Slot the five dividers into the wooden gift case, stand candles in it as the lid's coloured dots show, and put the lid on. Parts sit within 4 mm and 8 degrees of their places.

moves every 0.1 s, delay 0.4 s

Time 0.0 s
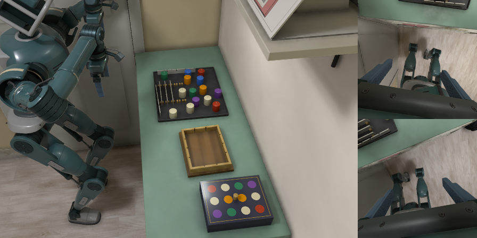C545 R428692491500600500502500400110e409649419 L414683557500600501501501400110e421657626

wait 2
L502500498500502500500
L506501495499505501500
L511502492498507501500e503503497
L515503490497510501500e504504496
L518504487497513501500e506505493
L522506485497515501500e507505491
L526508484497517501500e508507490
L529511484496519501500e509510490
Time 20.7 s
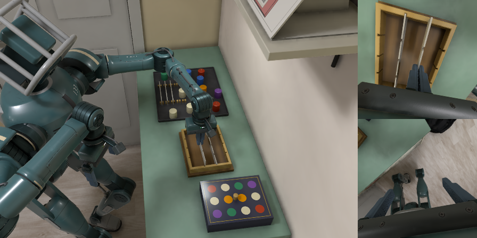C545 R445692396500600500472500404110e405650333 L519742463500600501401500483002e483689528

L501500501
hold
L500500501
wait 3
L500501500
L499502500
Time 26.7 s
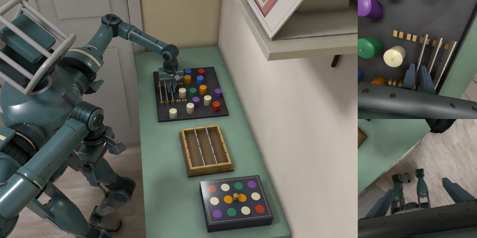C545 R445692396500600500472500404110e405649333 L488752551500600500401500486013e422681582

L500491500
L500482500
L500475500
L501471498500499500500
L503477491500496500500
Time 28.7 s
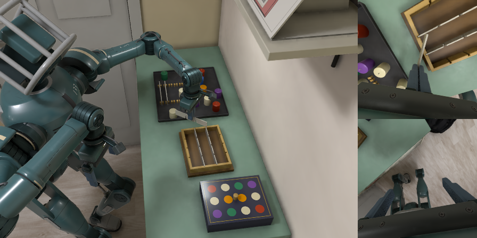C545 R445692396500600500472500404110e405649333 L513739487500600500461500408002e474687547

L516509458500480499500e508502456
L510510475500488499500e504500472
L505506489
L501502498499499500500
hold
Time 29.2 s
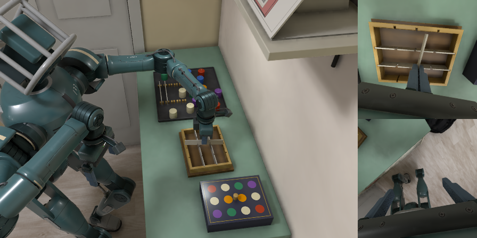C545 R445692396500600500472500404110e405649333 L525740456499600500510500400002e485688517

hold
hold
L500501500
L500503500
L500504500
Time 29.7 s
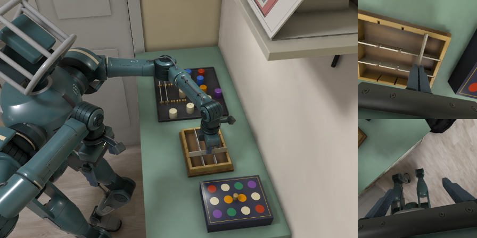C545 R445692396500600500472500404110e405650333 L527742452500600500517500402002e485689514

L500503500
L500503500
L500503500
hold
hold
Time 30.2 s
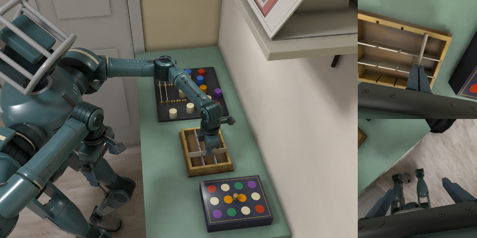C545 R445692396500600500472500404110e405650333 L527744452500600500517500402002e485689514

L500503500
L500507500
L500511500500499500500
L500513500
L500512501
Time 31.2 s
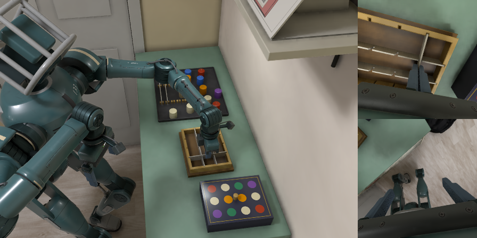C545 R445692396500600500472500404110e405650333 L527749452500600500518500402002e485692514

L500506501
hold
hold
L500504500
L500502500501500499512
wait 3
L501498500
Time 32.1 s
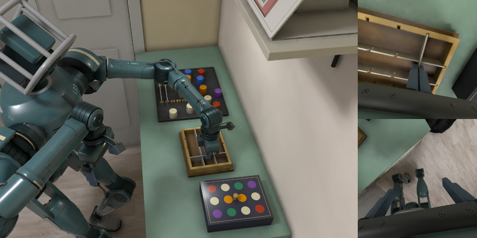C545 R445692396500600500472500404110e405650333 L527750452499600500518500402004e485693513

L501488500
L499479501
L496477509500496500500
L492482519500491500500
L485487536500484500500
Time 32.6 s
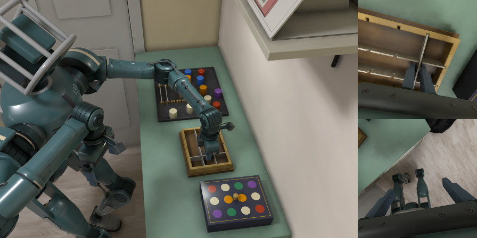C545 R445692396500600500472500404110e405650333 L527750452500600501518501402014e485693513

L479492550499478500500e487496555
L476497557500475500500e481495559
L474500559500474501500
L474500557500474501500
L474500558500474501500
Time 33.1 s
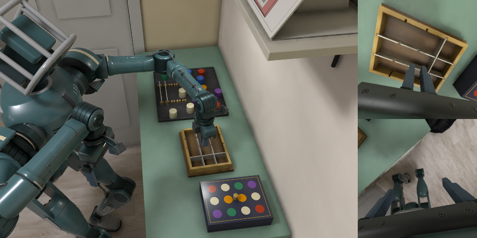C545 R445692396500600500472500404110e405650333 L522740463501600500536500407014e483689524

L474500559500474501500
L475501558500474501500
L475500559500474500500
L474500559501474500500
L475500558501475501500
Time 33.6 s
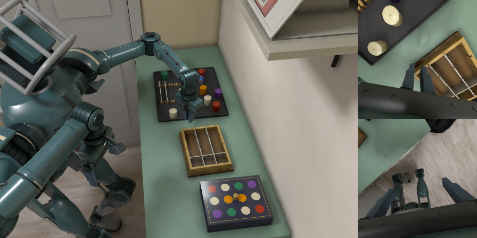C545 R445692396500600500472500404110e405650333 L505739498500600500579499438014e463687560

L475501558500475501500
L474502558500474500500
L476503556500475500500
L482505542500482501500e463495508
L489506525501489501500
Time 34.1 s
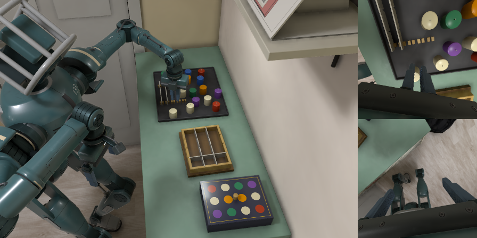C545 R445692396500600500472500404110e405650333 L491740530500600500599500484014e434683579

L495504511501495500500
hold
hold
hold
hold
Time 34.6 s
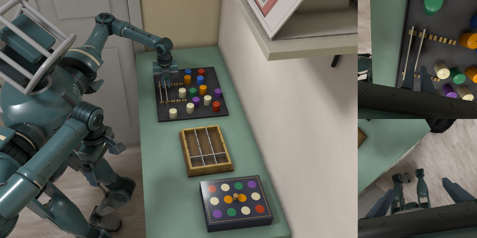C545 R445692396500600500472500404110e405649333 L482742549500600500599500514014e415680583

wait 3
L500505502
L499511504
L499516503
L500519501
L500517501
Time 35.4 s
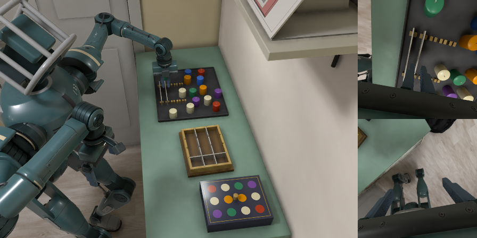C545 R445692396500600500472500404110e405649333 L482743549500600500599500513014e415680583

L500512501
L500509500
L500506499500500500487
L500503500
L500501500
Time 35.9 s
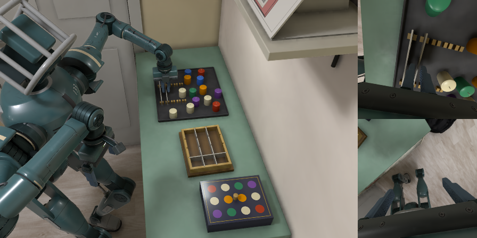C545 R445692396500600500472500404110e405649333 L481751550500600500599500513014e416679583

hold
L500499500
L500492500
L500482500
L500474500
L501471498
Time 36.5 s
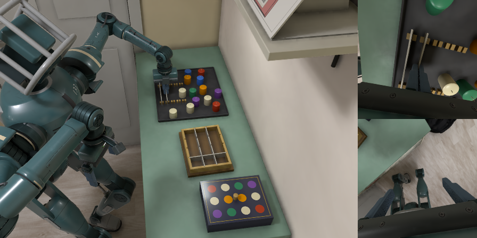C545 R445692396500600500472500404110e405649333 L482753550500600500599500513002e417679583

L504477491500504500500
L509487481500509500500
L518494463500518500500
L525497447500526500500
L528499441500529501500
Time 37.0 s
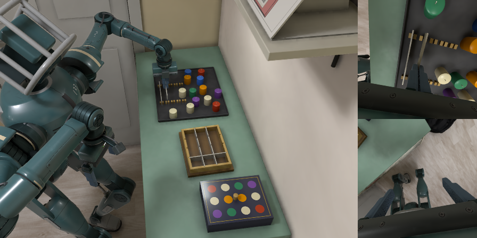C545 R445692396500600500472500404110e405649333 L482743550500600500599500513002e415679583

L528500440500530500500
L528501440500530500500e557508470
L528500441500529500500
L528499441499529500500
L528501440499530500500
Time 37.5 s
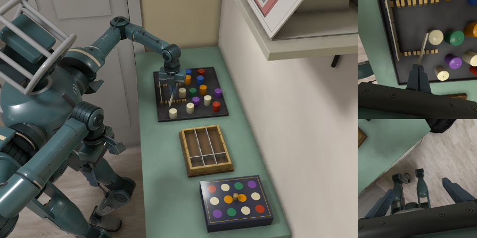C545 R445692396500600500472500404110e405649333 L494738525500600500595500470002e443685575

L528501441500529499500
L528501441500529499500
L527503441499529500500
L526505443499528500500
L520508458500521499500e515499458
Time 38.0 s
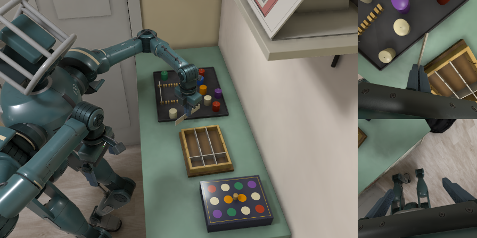C545 R445692396500600500472500404110e405650333 L511739493500600500564501423002e471688551

L512509476500513499500
L506506490499506499500
L502503497
hold
hold
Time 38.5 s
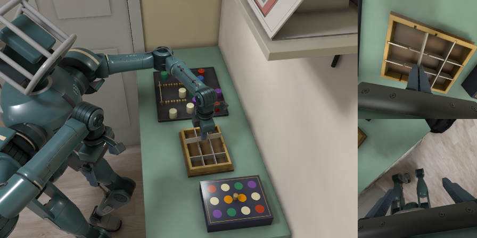C545 R445692396500600500472500404110e405649333 L524741465500600501521501402002e483689526

L500500501500500500500
hold
L500501500
L500503500
L500504501
L500503501
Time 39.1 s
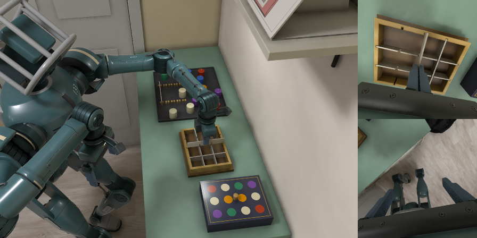C545 R445692396500600500472500404110e405650333 L525742463500600500518500402002e483689526

L500503500
L500504500
hold
L500500500
hold
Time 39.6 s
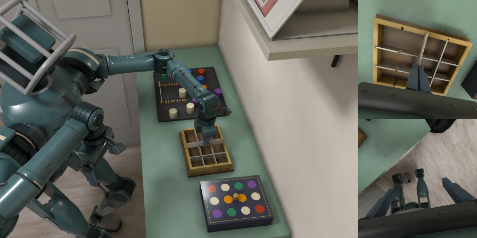C545 R445692396500600500472500404110e405650333 L525743464500600500518500402002e483690526

hold
hold
hold
hold
L499500500
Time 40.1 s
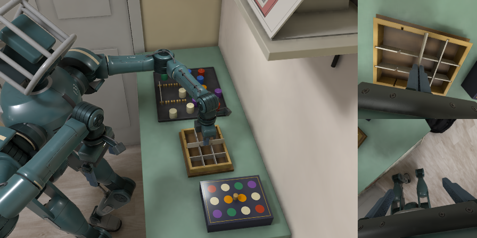C545 R445692396500600500472500404110e405650333 L525743464501600500518500402002e483690526

L499499500500500501500
hold
L500501500
L499503500
L500503500
L500503500
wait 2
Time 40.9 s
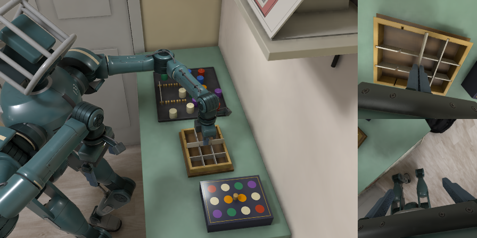C545 R445692396500600500472500404110e405650333 L525744464500600500518500402002e483690526

hold
L500503500
L500507501
L500511501
L500513500
L501512500
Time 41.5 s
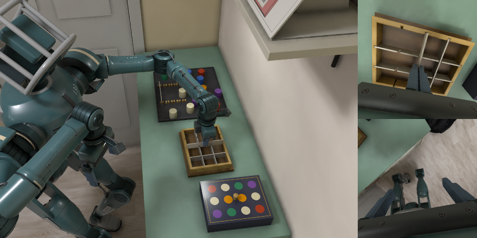C545 R445692396500600500472500404110e405650333 L524745463500600500518500402002e483691526

L500510501
L500508500
L500506500
L500507501
hold
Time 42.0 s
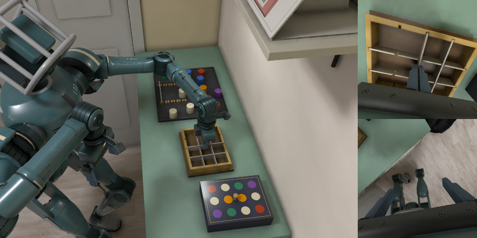C545 R445692396500600500472500404110e405650333 L525750463500600500518500402002e483693526

hold
L500505501
L500503500500500501512
hold
L500500500500500500500
hold
L500497500
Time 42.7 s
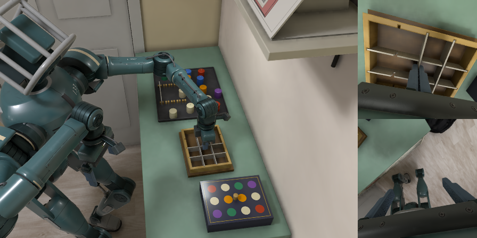C545 R445692396500600500472500404110e405650333 L525750463500600500518500402002e483693526

L501489500
L500479501500499500500
L495477508500496500500
L490481518500491500500
L481487536500482500500e488492538
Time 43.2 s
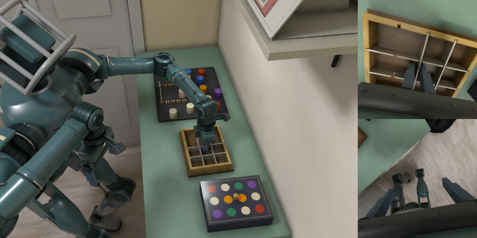C545 R445692396500600500472500404110e405650333 L525750464500600500518500402014e483693526

L472492551500474500500
L468496557500471501500
L467499558500470501500
L468501558500470501500
L468500558500470501500
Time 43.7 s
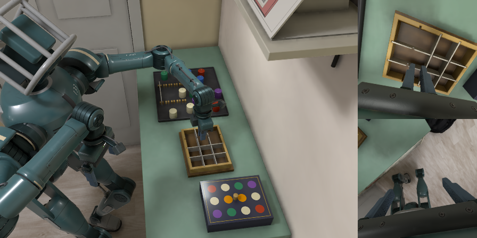C545 R445693396500600500472500404110e405650333 L518740475501600500538500407014e477688542

L467500559500470500500
L467500560500470500500
L468500559500470501500
L468501558501471501500
L468502558501471500500
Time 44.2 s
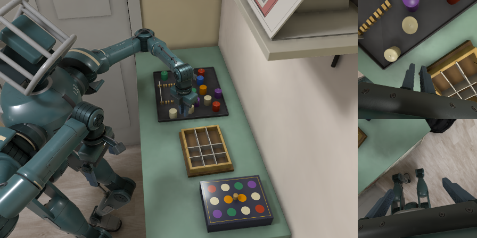C545 R445692396500600500472500404110e405650333 L499739507500600500582500443014e452687570

L469503556500472500500
L476505542500479501500e454493507
L485506526500487501500
L495504511501494500500
hold
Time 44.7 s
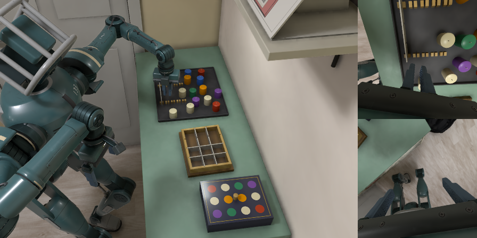C545 R445692396500600500472500404110e405650333 L483740536501600500600499491014e424681582

L500500500
hold
hold
L500505502
L500510504
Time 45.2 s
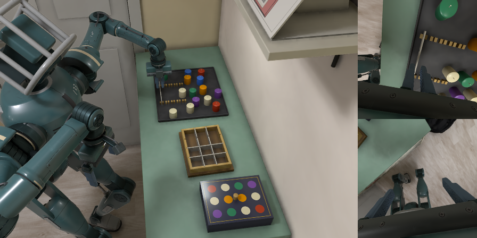C545 R445692396500600500472500404110e405650333 L475742548500600500599500514014e409679583

L500515503
L499518502
L499516501
L500513500
L500509500
L500506500500500500487
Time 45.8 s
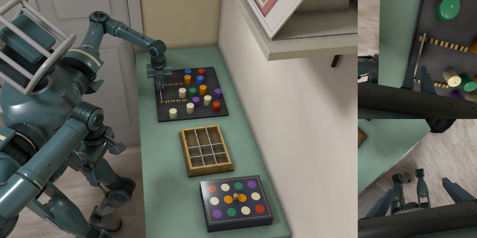C545 R445692396500600500472500404110e405650333 L475746549500600500599500513014e410678583

L500503500
hold
hold
L500498500
L500491500
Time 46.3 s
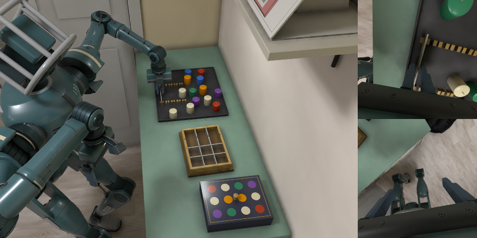C545 R445692396500600500472500404110e405650333 L475753549500600500599500513008e411678583

L500482500
L500474500
L501471498
L505478492500504500500
L510488484500509500500
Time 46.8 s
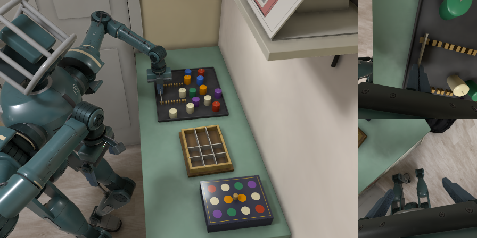C545 R445692396500600500472500404110e405650333 L475750550500600500599500513002e410678583

L519495468500518501500
L528497455500526501500
L532499449500529500500
L531500449499530500500
L531500449499530500500
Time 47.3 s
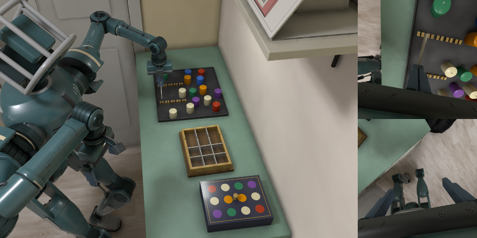C545 R445692396500600500472500404110e405650333 L478739544500600500600500503002e417679583

L531501450500529500500e554508471
L531501449500529500500
L531500449500529499500
L531500449499530499500
L531501449499530500500
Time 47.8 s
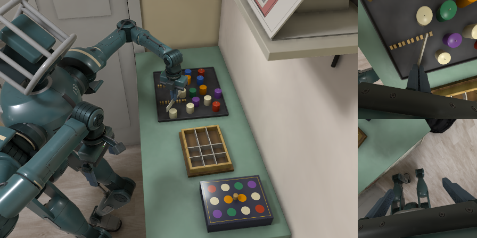C545 R445692396500600500472500404110e405649333 L494738520499600500589501454002e444685575

L531503449500529500500
L529505452500528499500
L522508464500521499500
L513509479500513499500
L506506491
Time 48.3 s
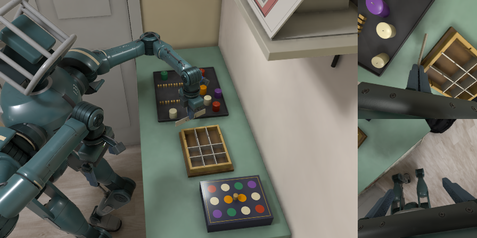C545 R445692396500600500472500404110e405650333 L514739489499600500545501411002e473689548

L502503498499501500500
hold
hold
hold
L500501500
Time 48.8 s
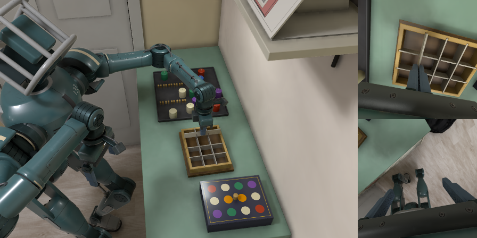C545 R445692396500600500472500404110e405650333 L523742475500600501518501402002e479690536

L500503500
L500504500
L500504500
L500503500
L500504500
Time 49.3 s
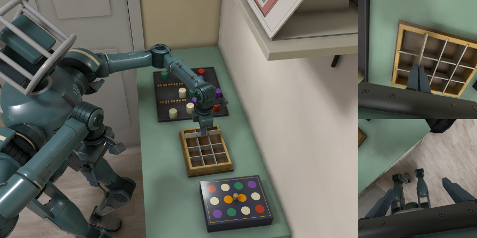C545 R445692396500600500472500404110e405650333 L523743475500600500518500402002e479691536

hold
L500500500
hold
hold
hold
